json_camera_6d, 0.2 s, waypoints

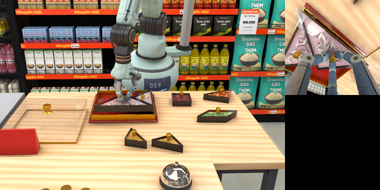R -75 10 1234, -2 91 41, -98 6 -17, 9, tips 0 -12 145, 12 7 145, -10 6 146. Base. Camera 1414, 0 -92 -40
{"arm": {"position": [-0.075, 0.010, 1.234], "rotation": [0.179, 0.407, -0.896, -0.984, 0.058, -0.170], "gripper": 0.009, "thumb": [0.000, -0.012, 0.145], "index": [0.012, 0.007, 0.145], "middle": [-0.010, 0.006, 0.146]}, "base": [0.000, 0.000, 0.000]}

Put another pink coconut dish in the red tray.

{"arm": {"position": [-0.075, 0.015, 1.236], "rotation": [0.178, 0.407, -0.896, -0.984, 0.058, -0.170], "gripper": 0.000, "thumb": [0.000, 0.001, 0.139], "index": [-0.004, -0.001, 0.136], "middle": [0.008, -0.005, 0.134]}, "base": [0.000, 0.000, 0.000]}
